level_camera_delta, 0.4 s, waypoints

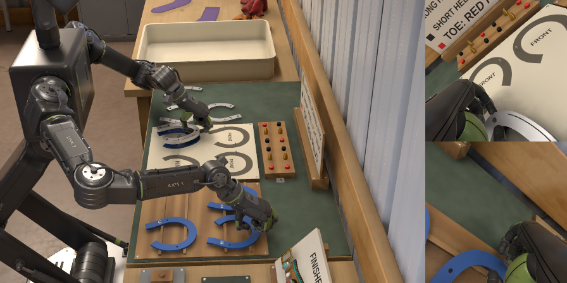R 76 1071 1221, -1 100 -1, 100 1 1, 17, tips 17 24 106, 17 69 108, 6 44 74, -10 41 66, -22 39 59. L -90 1059 1701, -4 100 -1, -100 -4 1, 9, tips 18 -30 107, 18 -62 108, 6 -45 63, -10 -43 56, -22 -42 51. Base. Camera 1076, -2 54 84, 100 4 0

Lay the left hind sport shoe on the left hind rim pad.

R500507500500500500499i500500500m500500499r500500500l500500500 L500509500501501504491t499488493i502511494m500500500r500501500l501501500 B500500500
